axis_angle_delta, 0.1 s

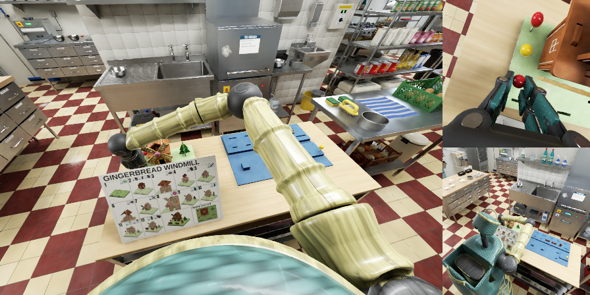R 659 316 928, 23 5 -97, 19 -98 -1, 21. Base. Head -8 45. Camera 131 -11 1566, 70 -10 -71, -14 -99 0

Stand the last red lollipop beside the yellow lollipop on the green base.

position: 0.0 0.0 -0.7; gripper: 1.1
head: -0.1 0.0
